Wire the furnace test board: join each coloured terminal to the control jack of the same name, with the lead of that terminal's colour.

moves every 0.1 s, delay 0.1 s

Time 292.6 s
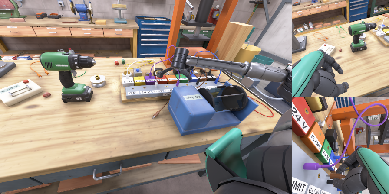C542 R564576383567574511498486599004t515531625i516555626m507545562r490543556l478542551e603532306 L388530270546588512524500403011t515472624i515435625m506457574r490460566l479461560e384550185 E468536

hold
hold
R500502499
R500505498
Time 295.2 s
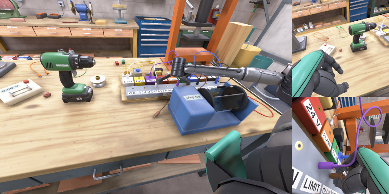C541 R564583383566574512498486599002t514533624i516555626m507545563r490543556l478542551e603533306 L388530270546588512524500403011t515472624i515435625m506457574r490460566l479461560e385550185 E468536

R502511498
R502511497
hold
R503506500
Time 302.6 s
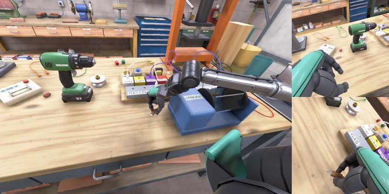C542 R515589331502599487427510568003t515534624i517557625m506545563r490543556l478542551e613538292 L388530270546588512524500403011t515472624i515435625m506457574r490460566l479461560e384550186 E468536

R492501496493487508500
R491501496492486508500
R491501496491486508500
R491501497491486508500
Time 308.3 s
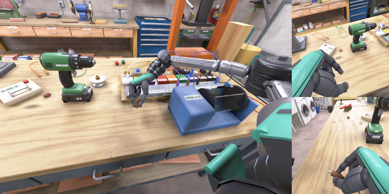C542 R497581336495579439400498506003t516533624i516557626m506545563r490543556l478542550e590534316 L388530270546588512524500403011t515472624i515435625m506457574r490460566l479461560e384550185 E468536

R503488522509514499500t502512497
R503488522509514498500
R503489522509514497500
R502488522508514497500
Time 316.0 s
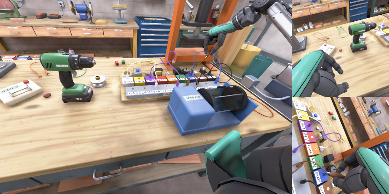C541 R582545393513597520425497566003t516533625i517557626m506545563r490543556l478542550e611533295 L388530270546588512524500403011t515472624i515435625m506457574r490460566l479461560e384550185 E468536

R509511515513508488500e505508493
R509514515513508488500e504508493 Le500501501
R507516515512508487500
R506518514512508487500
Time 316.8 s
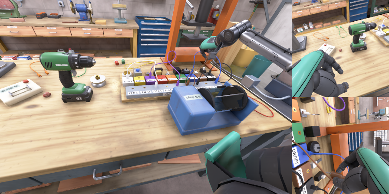C542 R590559407554573543441496580003t516533625i517557626m506545563r490543556l478542550e613536291 L388530270546588512524500403011t515472624i515435625m506457574r490460566l479461560e384550186 E468536

R504521512509507487500
R503521512508506489500
R502522508505503493500
R501524503502501497500
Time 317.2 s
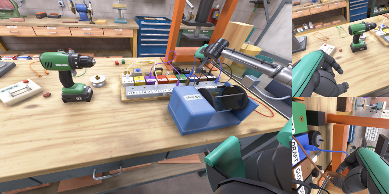C542 R592568412568557545448495585003t516533625i517557626m506545563r490543556l478542550e611536295 L388530270546588512524500403011t515472624i515435625m506457574r490460566l479461560e384550186 E468536

R501523500
R500519499
R500511500
R500504500
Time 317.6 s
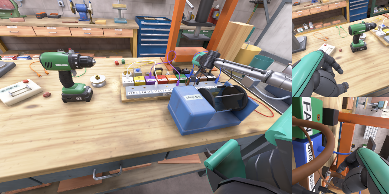C542 R592577412569556545448495585003t516533625i517557626m506545563r490543556l478542550e610536296 L388530270546588512524500403011t515472624i515435625m506457574r490460566l479461560e384550186 E468536

hold
hold
hold
hold
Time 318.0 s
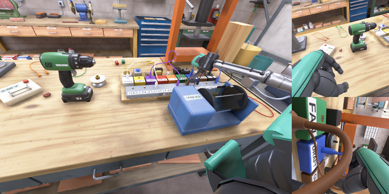C542 R592577412569556545448495585003t516533625i517557626m506545563r490543556l478542550e610536296 L388530270546588512524500403011t515472624i515435625m506457574r490460566l479461560e384550186 E468536

hold
hold
R501501500500499499500
R502503500
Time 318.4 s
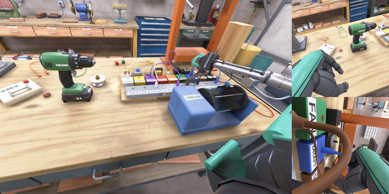C542 R592577412569556546448495585003t516533625i517557626m506545563r490543556l478542550e610536296 L388530270546588512524500403011t515472624i515435625m506457574r490460566l479461560e384550186 E468536

R502503499500498500500
R502503499
R501502500500499500500
hold
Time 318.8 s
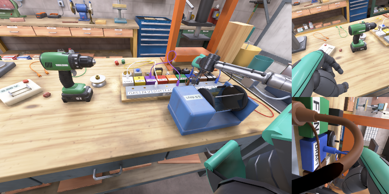C542 R593579412569556547446495584003t516533625i517557626m506545563r490543556l478542550e611536295 L388530270546588512524500403011t515472624i515435625m506457574r490460566l479461560e384550186 E468536

R500500500
hold
hold
R500500499500498500500
R499500498
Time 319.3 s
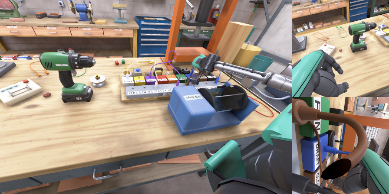C542 R593579412568556548445495583003t516533625i517557626m506545563r490543556l478542550e611536295 L388530270546588512524500403011t515472624i515435625m506457574r490460566l479461560e384550186 E468536

hold
hold
hold
hold
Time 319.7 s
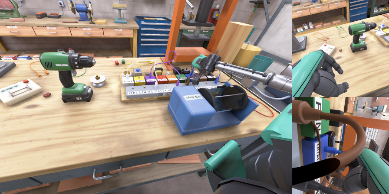C542 R592579412568556548445495583003t516533625i517557626m506545563r490543556l478542550e611536294 L388530270546588512524500403011t515472624i515435625m506457574r490460566l479461560e384550186 E468536

hold
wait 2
R500501500
R500503501
R501505501
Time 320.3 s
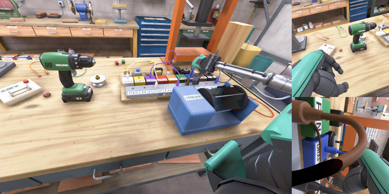C542 R592579412567556548445495583003t516533625i517557626m506545563r490543556l478542550e611536295 L388530270546588512524500403011t515472624i515435625m506457574r490460566l479461560e384550186 E468536

R501506500500499499500
hold
hold
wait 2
R501501500
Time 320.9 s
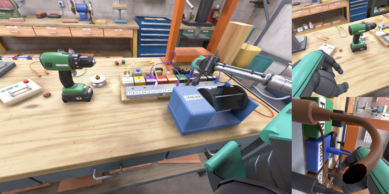C542 R592580412567556548444495583003t516533625i517557626m506545563r490543556l478542550e611536295 L388530270546588512524500403011t515472624i515435625m506457574r490460566l479461560e384550186 E468536

R502500500
R502501499
R501502499
hold
R501502500
R501502500
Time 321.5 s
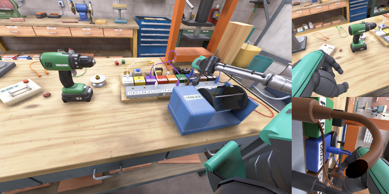C542 R593581412567556548444495583003t516533625i517557626m506545563r490543556l478542550e611536295 L388530270546588512524500403011t515472624i515435625m506457574r490460566l479461560e384550186 E468536

hold
hold
R500500500500503500500
R500498500500507500500
R500498501500509499500
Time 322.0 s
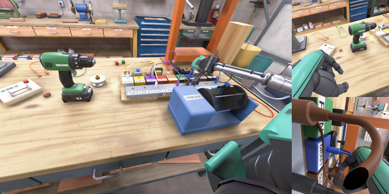C542 R593580412569556545448495586003t516533625i517557626m506545563r490543556l478542550e610536296 L388530270546588512524500403011t515472624i515435625m506457574r490460566l479461560e384550186 E468536

R500499501500508499500
R500500501500505499500
hold
hold
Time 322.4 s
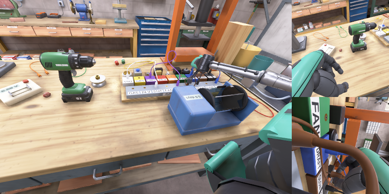C542 R593580412573556539455496589003t516533625i517557626m506545563r490543556l478542550e609536299 L388530270546588512524500403011t515472624i515435625m506457574r490460566l479461560e384550186 E468536

R499499500
hold
R499501501
R499503501
hold
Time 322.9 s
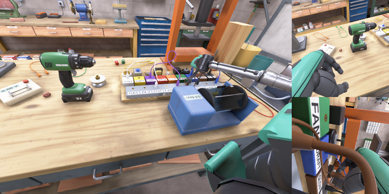C542 R593580412573556539455496589003t516533625i517557626m506545563r490543556l478542550e608536299 L388530270546588512524500403011t515472624i515435625m506457574r490460566l479461560e384550186 E468536

hold
hold
R501502500
R501503500
hold
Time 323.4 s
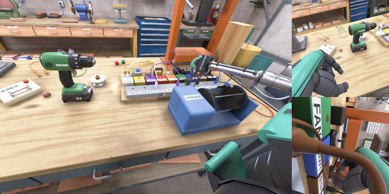C542 R592581413573556539455496589003t515533625i517557626m506545563r490543556l478542550e608536299 L388530270546588512524500403011t515472624i515435625m506457574r490460566l479461560e384550186 E468536

R500502500
hold
hold
hold
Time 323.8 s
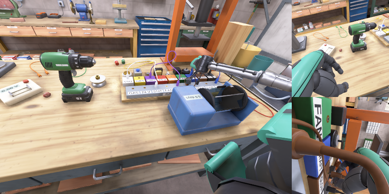C542 R592581413573556539455495589003t515533624i517557626m506545563r490543556l478542550e608536299 L388530270546588512524500403011t515472624i515435625m506457574r490460566l479461560e384550186 E468536

R501502499500496500500
R501502498500492500500
R502503498500490499500
R501503499500490499500
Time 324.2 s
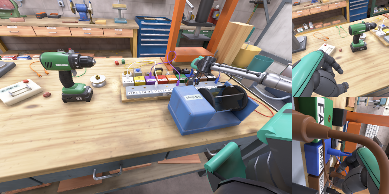C542 R592581412569556546447495585003t515533624i517557626m506545563r490543556l478542550e610536296 L388530270546588512524500403011t515472624i515435625m506457574r490460566l479461560e384550186 E468536

R501503499500493499500
R501503499
hold
hold
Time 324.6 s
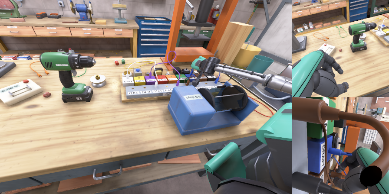C542 R592581413566556550443495582003t515533624i517557626m506545563r490543556l478542550e611536295 L388530270546588512524500403011t515472624i515435625m506457574r490460566l479461560e384550186 E468536

R501504500500505499500t502519493i503481492m500499501r500499501l501500501
R501505500500510499500t504528489i505472487
R501506500500511499500t504528488i504472486
R502506500500511499500m500500499r500501499
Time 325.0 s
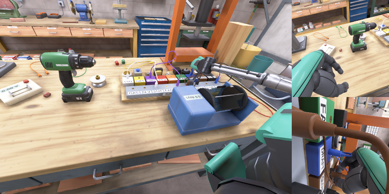C542 R592582412572556542452495588001t514535624i516557626m506544564r490543557l479542551e609536298 L388530270546588512524500403011t515472624i515435625m506457574r490460566l479461560e385550186 E468536

R502507500500507499500i505471486
R502508499i506471486m500501499
R503509498
R503510498
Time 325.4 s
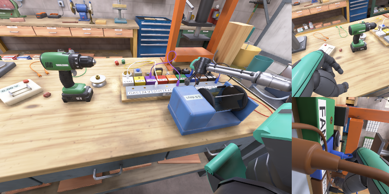C541 R592583412574555538458494590001t513535624i516557626m506545562r490543556l479542551e608536300 L388530270546588512524500403011t515472624i515435625m506457574r490460566l479461560e385550186 E468536

R503511498
R504512498
R504512498498500499500
hold
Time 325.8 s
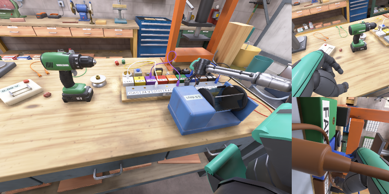C541 R593584412574555538458494591001t513536624i516557626m506545562r490543556l479542551e608536301 L388530270546588512524500403011t515472624i515435625m506457574r490460566l479461560e385550186 E468536

R502505500
R502501500
R502501500
hold
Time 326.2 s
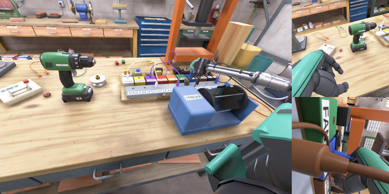C542 R592584412574556537458495591001t514535624i516557626m506545562r490543556l479542551e607536300 L388530270546588512524500403011t515472624i515435625m506457574r490460566l479461560e384550186 E468536

hold
R502500499
R502498498
hold
hold
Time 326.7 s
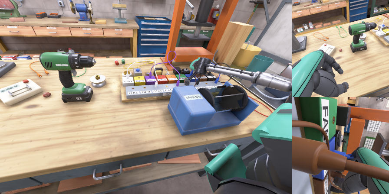C542 R592584412574556537458496591001t515535624i516557626m506545562r490543556l479542551e607536300 L388530270546588512524500403011t515472624i515435625m506457574r490460566l479461560e384550186 E468536

hold
R501499499l499500500 L500499489500498504500
Rt502520492i504479490m500500502r500499502l500499501 L500497477499495508500
Rt500506498i501495497m500498506r500499503l501497503 L500495463497493511500
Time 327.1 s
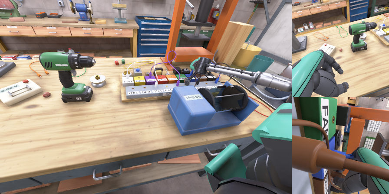C542 R593584412574556537458496591001t515535624i516557626m506545562r490543556l478542551e608536300 L387530267543590512527501404011t515472624i515435625m506457574r490460566l479461560e385549180 E468536

R500498498t499495500i499507499m500497508r500498508l501498507 L500494453496491511500
R496490497t499494501i498508500m500499508r500498507 L499494447496490509500e509510479
R491480495500500500500t499493500i499507500l500500504 L497495445497489504500e510512481
R486474492499499502500t500497500m500500502r500500502 L496495444499489498500e511516484
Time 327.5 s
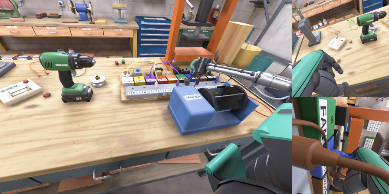C542 R592581411574556537458496591008t515530624i515564625m507543572r490541564l479539558e608536299 L386527247528595514540501408011t515472624i515435625m506457574r490460566l479461560e389553172 E468536

R483470490498498504500i500501500m500500502r500500502l500500501 L495495445502489493500e514516481
R480470484496497508500i500499500 L495496447505490490500e518513474
R476471479493496513500 L496496452506491489500e521510469
R473473475491495516500 L497496461504493492500e518503473
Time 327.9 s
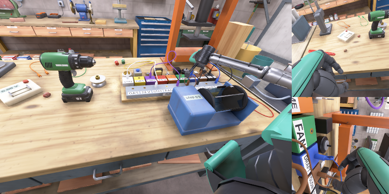C542 R583569405567564537455496589011t515528624i515565625m507543574r490541566l478539559e610535296 L385525224535591524555501416011t515472624i515435625m506457574r490460566l479461560e396560162 E468536

R472476474491494516500 L498497472501495496500e514499479
R472479475490494516500 L499498486e508499487
R471480475489495516500 L500499496
R471481475489495516500 L499500500500500500500
